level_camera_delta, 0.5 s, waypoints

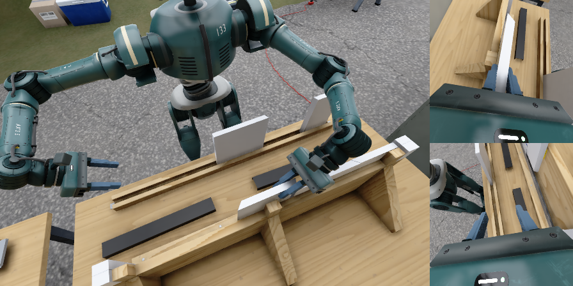R -332 496 252, 68 68 27, 36 0 -93, 61. L 137 534 205, -67 69 -27, -36 2 93, 19. Base. Camera 803, -7 82 57, 100 8 0

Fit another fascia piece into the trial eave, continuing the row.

R500500500 L509528500500501499481
